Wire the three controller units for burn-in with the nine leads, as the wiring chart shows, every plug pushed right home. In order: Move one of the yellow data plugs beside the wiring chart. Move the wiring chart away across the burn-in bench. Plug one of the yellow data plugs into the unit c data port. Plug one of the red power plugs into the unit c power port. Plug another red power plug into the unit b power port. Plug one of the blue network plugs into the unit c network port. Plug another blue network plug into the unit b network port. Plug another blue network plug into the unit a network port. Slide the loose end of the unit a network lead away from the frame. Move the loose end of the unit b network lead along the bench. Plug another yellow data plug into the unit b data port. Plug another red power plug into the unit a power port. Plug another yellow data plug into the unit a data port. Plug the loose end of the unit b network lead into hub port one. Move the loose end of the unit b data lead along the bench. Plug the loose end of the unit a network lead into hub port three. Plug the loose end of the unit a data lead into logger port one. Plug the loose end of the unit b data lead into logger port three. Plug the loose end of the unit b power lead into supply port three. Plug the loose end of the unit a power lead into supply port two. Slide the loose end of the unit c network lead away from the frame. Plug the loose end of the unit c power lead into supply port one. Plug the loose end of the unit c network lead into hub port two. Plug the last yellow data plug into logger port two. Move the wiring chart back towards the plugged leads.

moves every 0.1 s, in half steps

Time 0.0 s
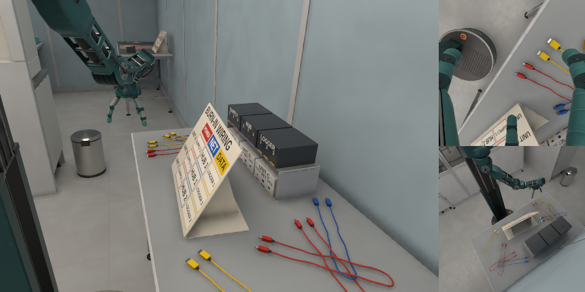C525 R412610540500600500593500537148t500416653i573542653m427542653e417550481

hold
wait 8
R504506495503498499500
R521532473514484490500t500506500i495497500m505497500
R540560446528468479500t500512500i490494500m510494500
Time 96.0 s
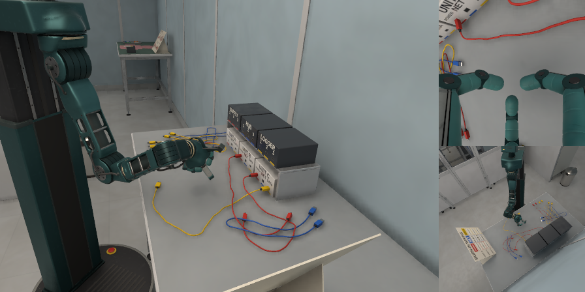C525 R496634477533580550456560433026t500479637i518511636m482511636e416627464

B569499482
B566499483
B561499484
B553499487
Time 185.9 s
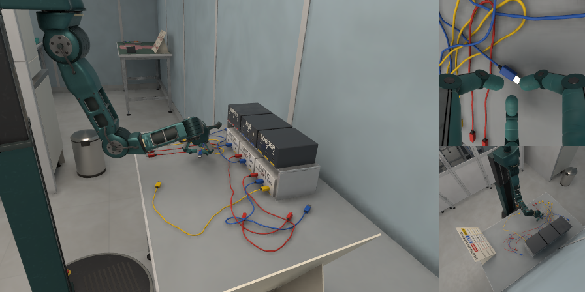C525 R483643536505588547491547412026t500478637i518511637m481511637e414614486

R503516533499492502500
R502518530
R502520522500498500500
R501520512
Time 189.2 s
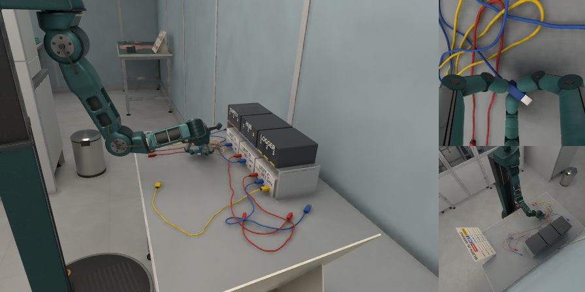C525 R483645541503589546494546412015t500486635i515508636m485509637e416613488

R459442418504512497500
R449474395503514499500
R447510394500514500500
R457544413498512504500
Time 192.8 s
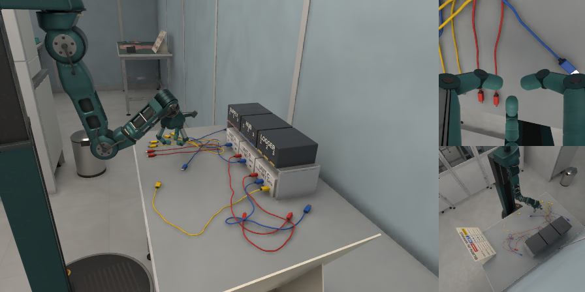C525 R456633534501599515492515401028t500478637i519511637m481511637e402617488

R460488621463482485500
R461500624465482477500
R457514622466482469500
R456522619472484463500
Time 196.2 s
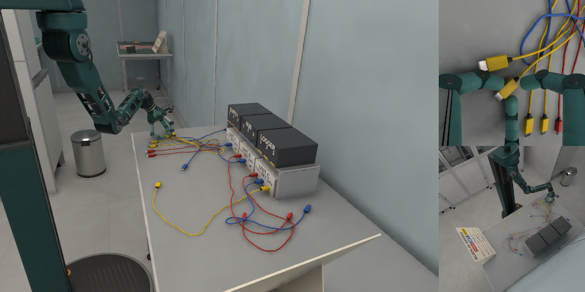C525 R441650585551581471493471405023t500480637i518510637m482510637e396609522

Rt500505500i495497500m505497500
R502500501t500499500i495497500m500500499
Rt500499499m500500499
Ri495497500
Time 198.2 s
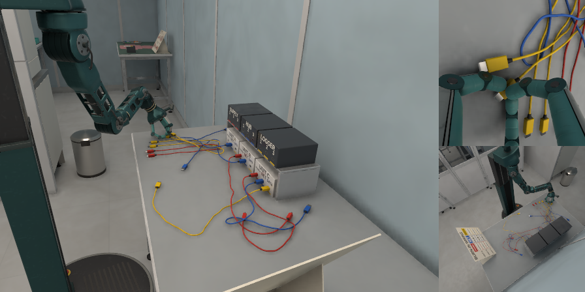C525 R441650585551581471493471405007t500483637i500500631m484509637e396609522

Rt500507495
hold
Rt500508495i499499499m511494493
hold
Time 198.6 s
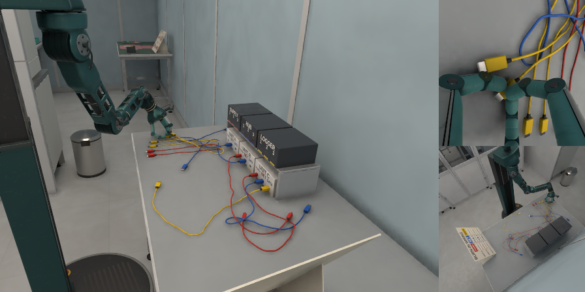C525 R441649585551581471493471405008t500483637i499499630m484509637e396609521

R501486498
R505462496500502500500t500508494i499499499m512493492
R521444477498508499500t500509494
R549438449495516497500
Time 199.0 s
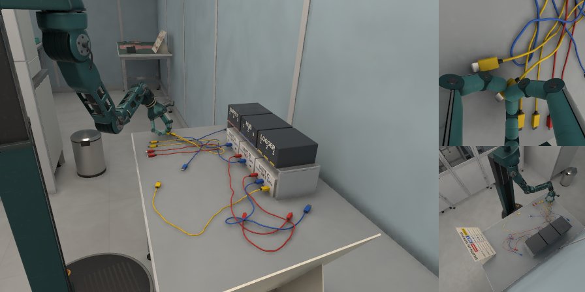C525 R443643583551581470491471405009t500483637i498499629m484509637e397608522

R571446424493522496500i498499499m513493491
R580456411494528499500t500511493i497498498m515492490
R580470406496532500500t500511492i497498497m515491488
R583484405496536498500i498499498
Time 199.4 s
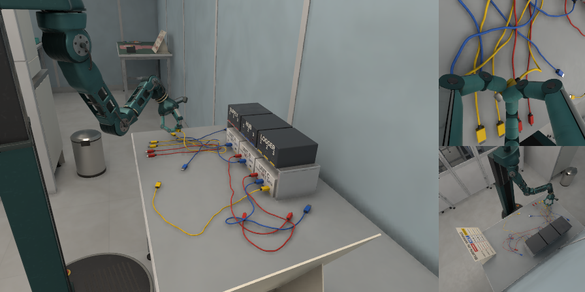C525 R459633566545579458473467409010t500483637i495497628m484509637e403609519

R584500406498540499500
R584512406500542500500
R584524408503542499500
R581536409503544499500
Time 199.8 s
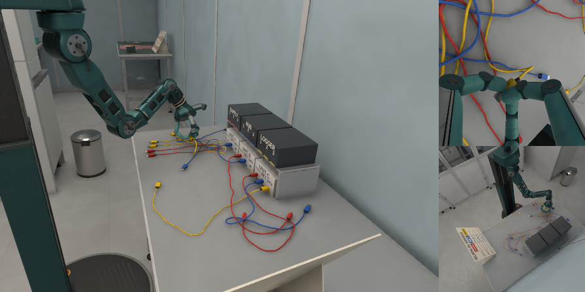C525 R476635546530579447447468421011t500483637i495497627m484509637e411609514

R572546418505540498500
R558554431505532498500
R538552452504522497500
R518542478
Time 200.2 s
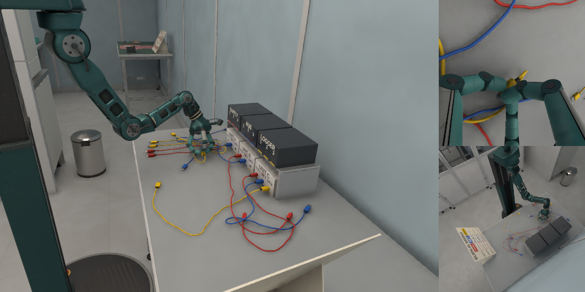C525 R488646531517581443430470436011t500483637i495497627m484509637e417608510

R505528496
Rt500513492i498499500m517490488
hold
hold
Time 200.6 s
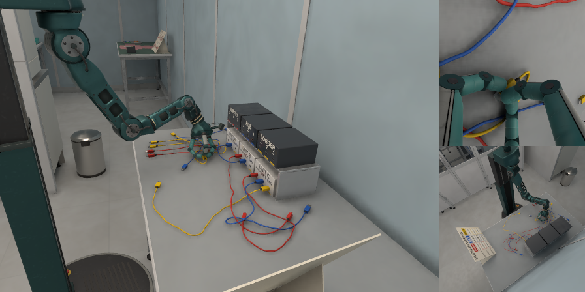C525 R489649531517581444429470436012t500483637i494496627m484509637e417608509

hold
Rt500514491i499499500m518490488
R498504499500500500500
Ri501500500m517490488
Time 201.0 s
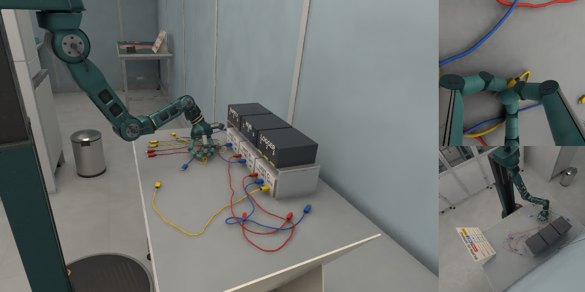C525 R489649531517581444429471436012t500483638i493496627m484509638e417608509

Rt500507494i509505505m510494492
Rt500499498i521512509m501499497
Rt500495500i525514509m496502499
Rt500495499
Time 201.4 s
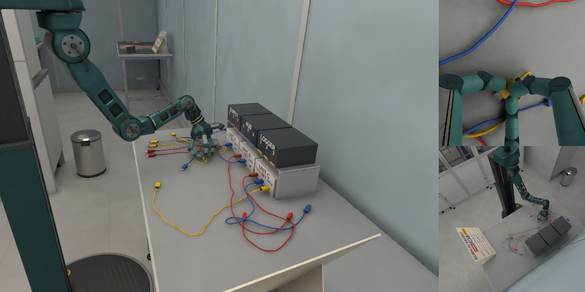C525 R489649530517581444429470436014t500481637i508505634m485509636e417608509

Rt500495499m495503500
Rt500498499m495503501
Ri502501500m495503501
R495498506t500501500m494503502
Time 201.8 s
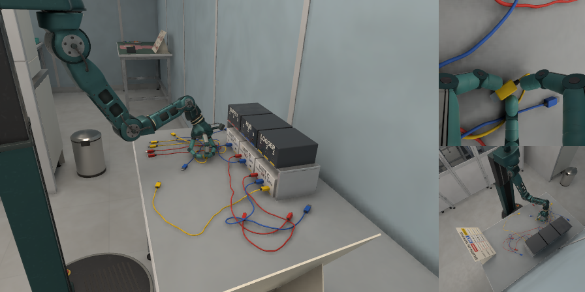C525 R489649530517581444429471436026t500477636i519511637m483510635e417608509

R492490516
R491476527m494503503
R491462536
R493462535m500500501
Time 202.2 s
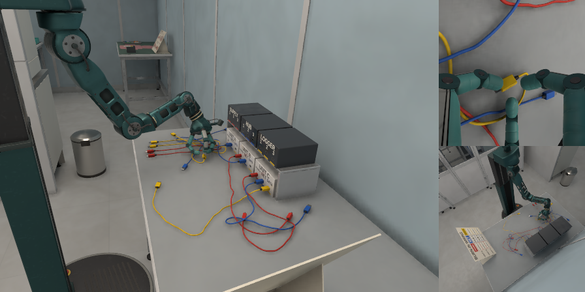C525 R487645535517581444429471436030t500478636i519511636m477513637e418607512

R497478519m503498499
hold
hold
R500500500
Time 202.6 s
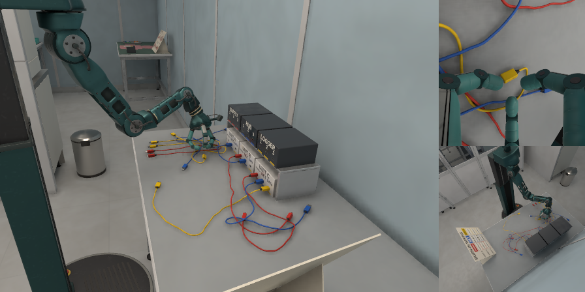C525 R487642537517581444429471436028t500478636i519511636m480512636e418606514

R493490501506494501500
R479462501520478506500
R471444494532464508500
R477444484540460510500
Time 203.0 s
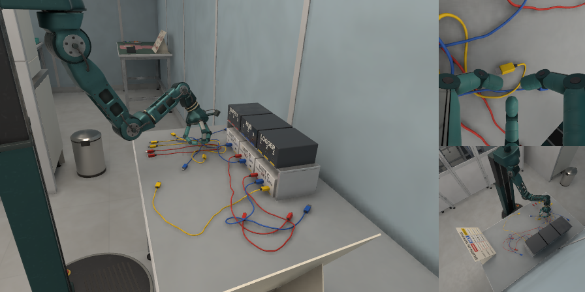C525 R484636538522588457440478424028t500478636i519511636m480511636e416609509

R486456475544462511500
R499470468545464514500
R508484463545464514500
R513496462545466512500
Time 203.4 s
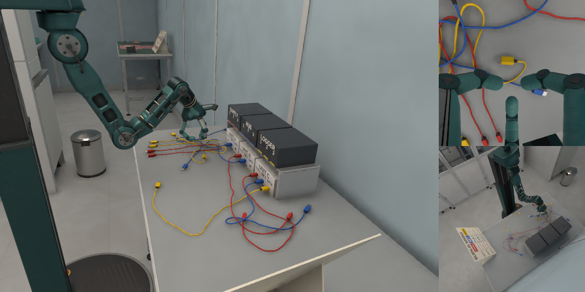C525 R483629533521598493464501407028t500478636i519511636m480511636e416612497

R517504464545468512500
R518514464548466511500
R520524470548466511500
R517534480547466509500
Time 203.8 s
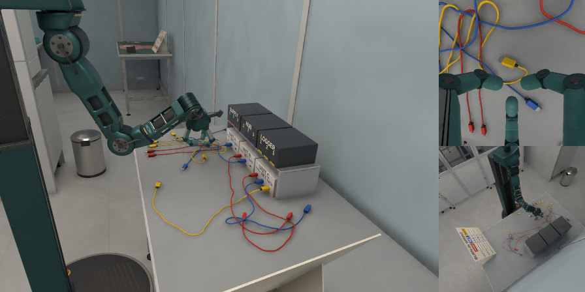C525 R486632526510595529486530406028t500478636i519511636m480511636e419612487

R514542489546464508500
R512552499545462505500
R508548506537468503500
R503528506521482502500
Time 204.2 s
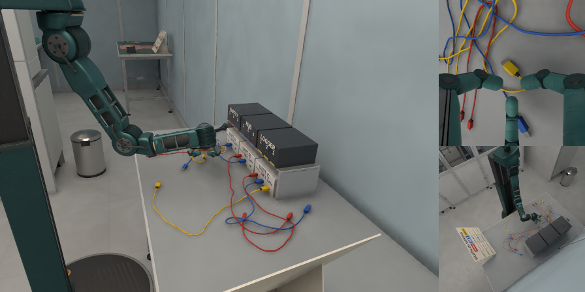C525 R488641527495582558506558419028t500478636i519511636m480511636e426609482

hold
hold
hold
hold
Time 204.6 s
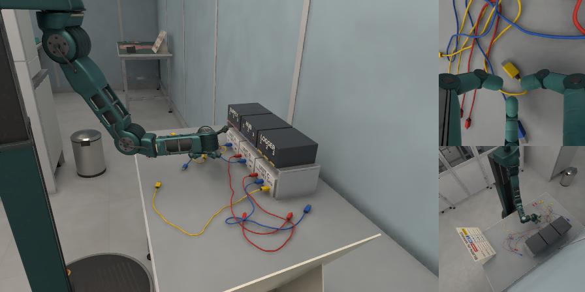C525 R488642527493580560508560421028t500478636i519511636m480511636e428608481

R496506521500506500500t500498500i502501500m499501500
R495514540499512497500t500495500i505503500m496502500
R493520544499512497500
R494520533500508500500i503502500
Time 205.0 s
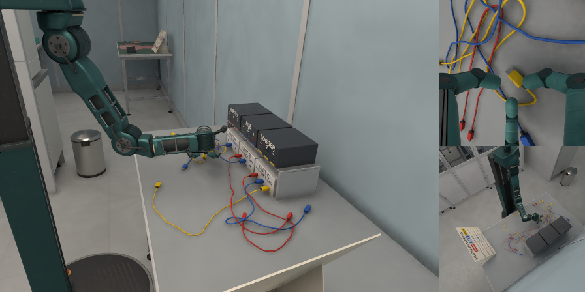C525 R487644533497580560504560420035t500474636i523513636m478513636e424610484

R496522521500504500500
R499524511
R495520504
R492510503
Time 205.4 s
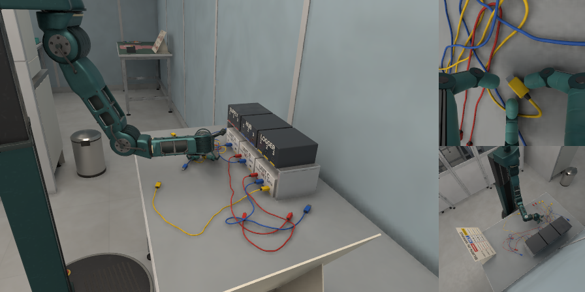C525 R487649536498580560503560420037t500473636i524514636m477513636e422611485

R490502502
R490498502
R492494503m498501501
R493492501
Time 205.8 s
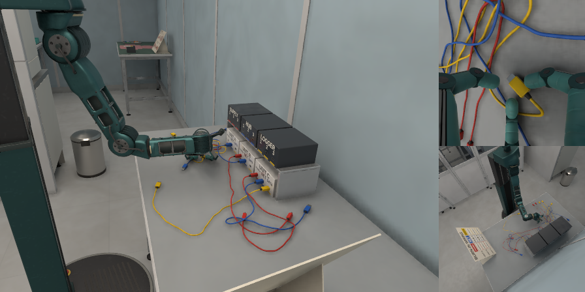C525 R485648536498580560503560420037t500473636i524514636m477513636e420611485

R494490499m498501501
R492492498
R491492500m500500501
R491494500m501500500
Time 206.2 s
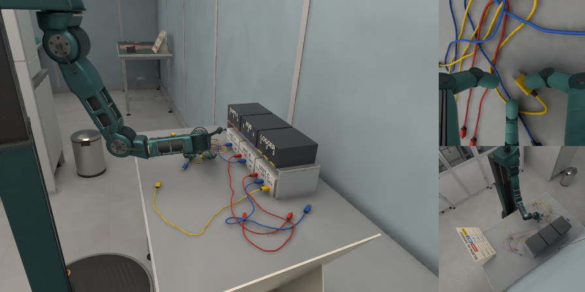C525 R483647536499580560503560420039t500473636i524514636m476514637e419612485

R491496500
R489496499
R488498501
R489500499
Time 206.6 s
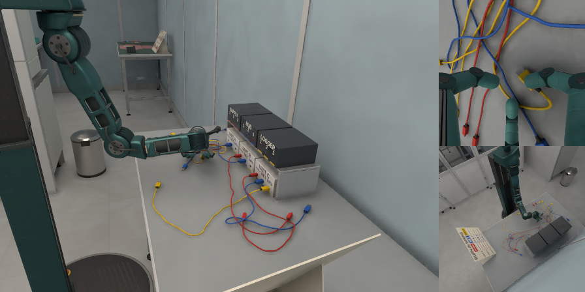C525 R481646536499580560503560420038t500473636i524514636m476514637e417613485

R493494496
R497486492
R504484484
R511486474
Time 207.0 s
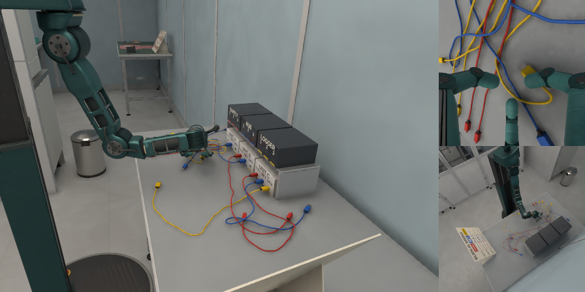C525 R480644534499580560503560420038t500473636i524514636m476514637e416613484

R519488463
R523492460
R516496473
hold
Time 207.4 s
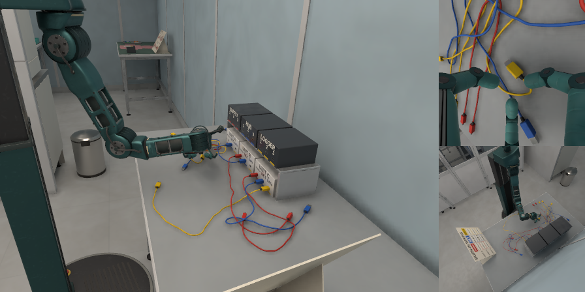C525 R484642527499580560503560420038t500473636i524514636m476514637e420612482

hold
hold
hold
R505466498500504500500t500502501i498499500m503498500
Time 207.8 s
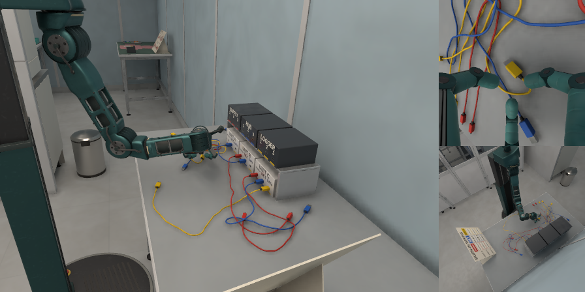C525 R484642527498580560503560420038t500473636i524514636m476514637e420611482

R508442497500508500500t500505501i496498500m504497500
R508482497500510500500
R504540497501508503500t500502499i496498499m504498498
R501548498i498499500m501499500
